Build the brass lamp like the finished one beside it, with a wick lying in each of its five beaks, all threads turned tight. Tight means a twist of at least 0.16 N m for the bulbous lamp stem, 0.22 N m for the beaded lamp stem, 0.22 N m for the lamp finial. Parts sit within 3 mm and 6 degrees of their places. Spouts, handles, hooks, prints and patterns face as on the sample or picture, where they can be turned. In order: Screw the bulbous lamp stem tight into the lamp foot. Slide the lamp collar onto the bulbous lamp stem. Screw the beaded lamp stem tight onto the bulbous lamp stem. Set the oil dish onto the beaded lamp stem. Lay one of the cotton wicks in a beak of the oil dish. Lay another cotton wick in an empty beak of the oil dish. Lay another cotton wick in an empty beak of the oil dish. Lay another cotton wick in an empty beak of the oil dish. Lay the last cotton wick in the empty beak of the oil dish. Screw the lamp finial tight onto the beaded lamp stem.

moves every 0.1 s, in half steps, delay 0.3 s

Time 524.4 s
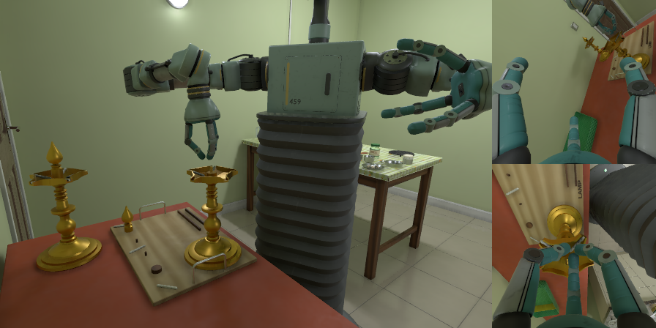C514 R472542442512599500599488507007t500485646i509505647m491504647e415492492 L568501375402510517520543588142t500582647i571459647m429459647e680493410

R429520568498458502500
R434522562498458502500
R436522558498458500500
R439524554498458502500
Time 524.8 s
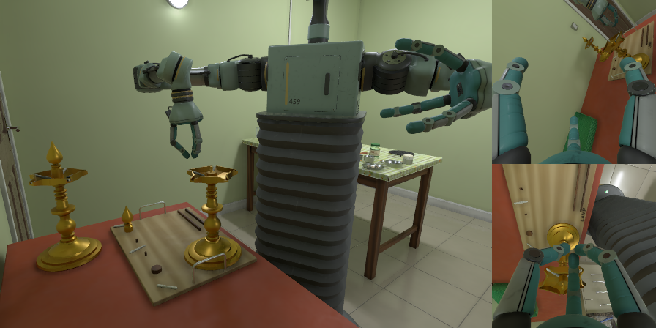C514 R458545456512599501594488532007t500485646i509505647m491504647e414489515 L568501375402510517520543588142t500582647i571459647m429459647e680493410

R437524552498458502500
R439526550496458502500
R439526546496458502500
R440528544496458502500
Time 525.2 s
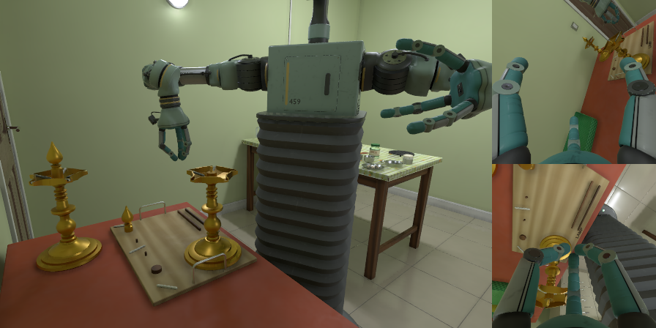C514 R446550466511599503582489556007t500485646i509505647m491504647e417487531 L568501375402510517520543588142t500582647i571459647m429459647e680493410

R438528540498458504500
R438530538498458504500
R438532534498458504500
R439534530496458502500
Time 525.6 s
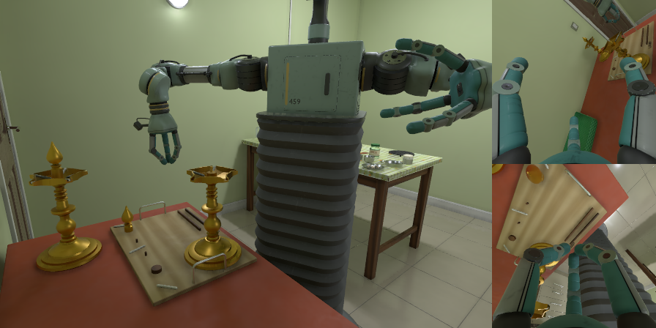C514 R433556475509599504562491578007t500485646i509505647m491504647e421485541 L568501375402510517520543588142t500582647i571459647m429459647e680493410

R437536528496458502500
R435540524496458502500
R434544518496458504500
R435548508496458504500
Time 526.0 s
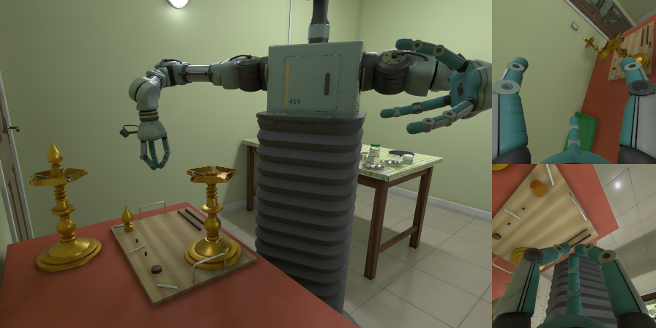C514 R423562480508600504542493590007t500485646i509505647m491504647e423484545 L568501375402510517520543588142t500582647i571459647m429459647e680493410

R434552500496458504500
R435556490498460504500
R436560478495460506500
R441566460495458506500
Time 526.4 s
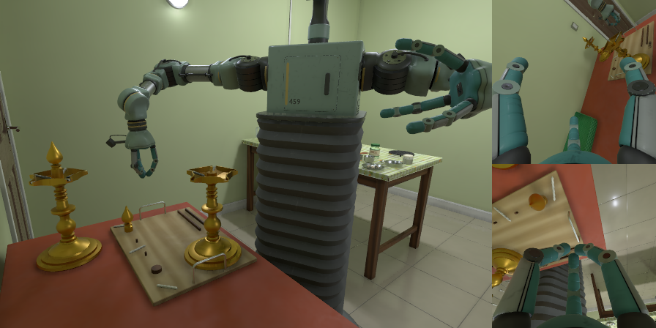C514 R411571482506600503517496598007t500485646i509505647m491504647e422485543 L568501375402511517520543588142t500582647i571459647m429459647e680493410

R447570447495458506500
R458570434498462504500e478546416
R468568433498468504500e482542414
R481556446498478504500
